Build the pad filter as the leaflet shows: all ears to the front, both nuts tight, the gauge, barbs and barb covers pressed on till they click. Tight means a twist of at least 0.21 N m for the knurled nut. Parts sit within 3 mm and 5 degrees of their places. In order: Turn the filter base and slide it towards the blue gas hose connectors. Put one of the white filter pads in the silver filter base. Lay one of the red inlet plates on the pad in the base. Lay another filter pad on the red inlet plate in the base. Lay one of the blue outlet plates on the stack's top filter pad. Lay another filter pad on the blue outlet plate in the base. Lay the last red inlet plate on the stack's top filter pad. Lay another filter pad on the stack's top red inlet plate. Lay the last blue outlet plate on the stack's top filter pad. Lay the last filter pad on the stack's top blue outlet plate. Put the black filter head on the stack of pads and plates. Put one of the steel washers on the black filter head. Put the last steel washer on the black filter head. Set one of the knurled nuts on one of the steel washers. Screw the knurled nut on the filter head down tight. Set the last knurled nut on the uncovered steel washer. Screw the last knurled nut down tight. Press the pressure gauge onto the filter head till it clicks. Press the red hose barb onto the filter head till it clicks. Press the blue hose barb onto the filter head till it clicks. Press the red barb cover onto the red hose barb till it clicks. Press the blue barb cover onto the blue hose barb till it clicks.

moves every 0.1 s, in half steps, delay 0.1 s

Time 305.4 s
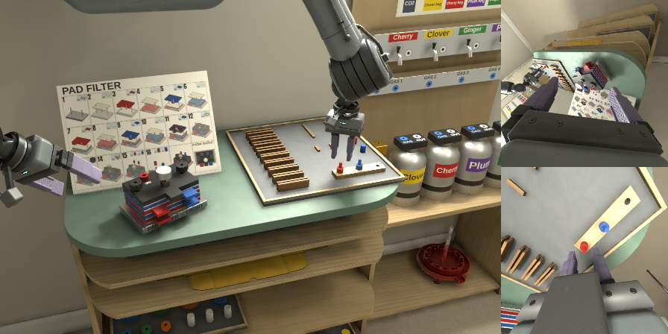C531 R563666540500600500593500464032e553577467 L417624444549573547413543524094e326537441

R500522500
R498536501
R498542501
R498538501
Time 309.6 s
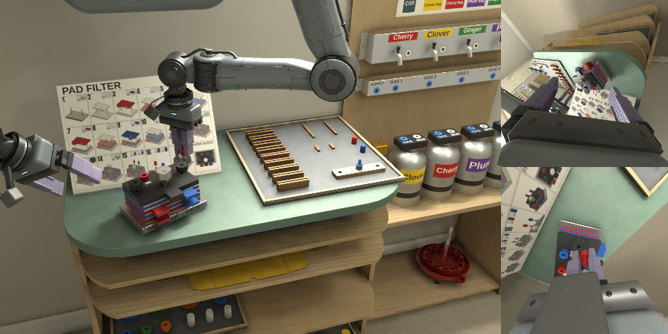C531 R455645511500600500589500455018e546587491 L417624444549573548413543524094e326537441

R406518475
R414530477
R437528483499502503500
R462518489
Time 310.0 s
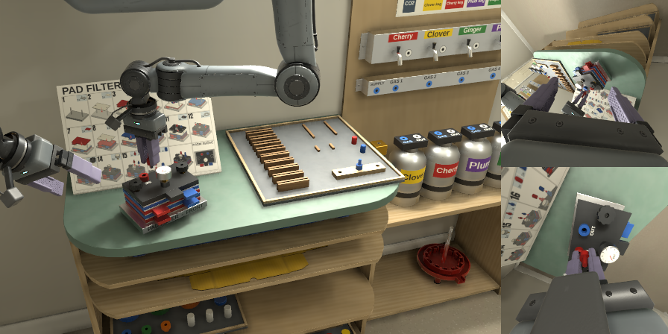C531 R435650506501600500589499454018e527592498 L417624444549573547413543524094e326537441

R484508494
R494502499500500500500
hold
hold
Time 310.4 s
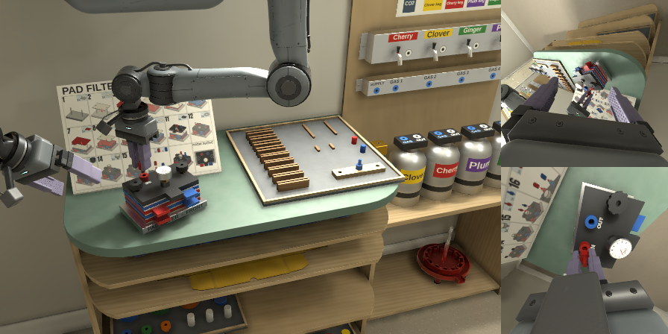C531 R432652505500600500588500453018e522593499 L417624444549573547413543524094e326537441

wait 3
R501506502
R501512502
R501516502
R500516500
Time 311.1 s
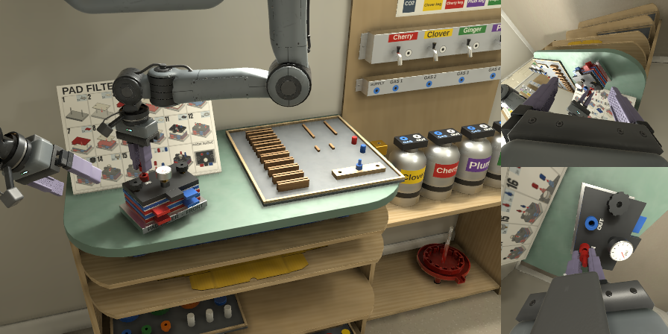C531 R432653505500600500588500453018e522593499 L417624444549573547413543524094e326537441

R500518500
R500518500
R500516500
R500516500
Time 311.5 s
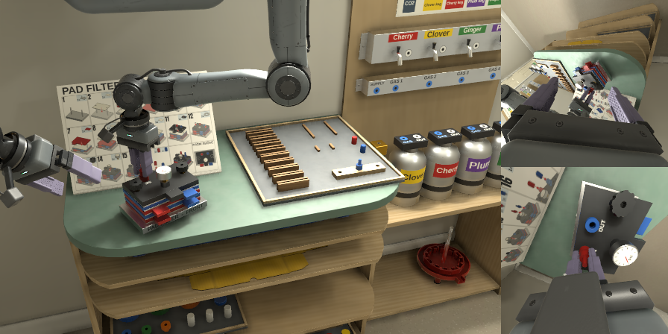C531 R432656505500600500589500453018e522593500 L417624444549573547413543524094e326537441

R500520500
R502522499
hold
hold
R500514500
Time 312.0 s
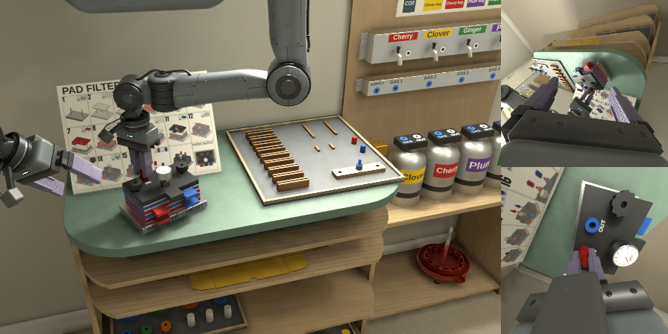C531 R432657505500600500589500454018e522593500 L417625444549573547413543524094e326537441

R500508500
R500502500
R500498500
R500496500
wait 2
R500500500
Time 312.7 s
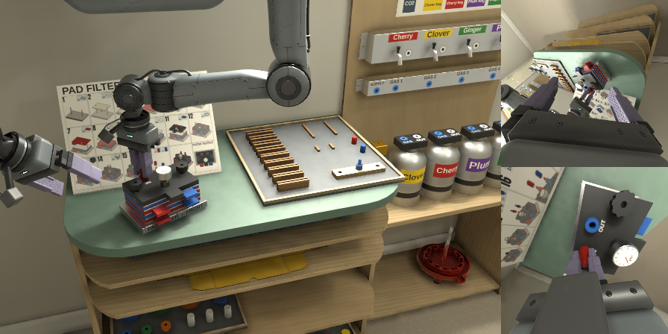C531 R432657505500600500589500454018e522593500 L417624444549573547413543524094e325537441

hold
hold
hold
R500500500500500500513
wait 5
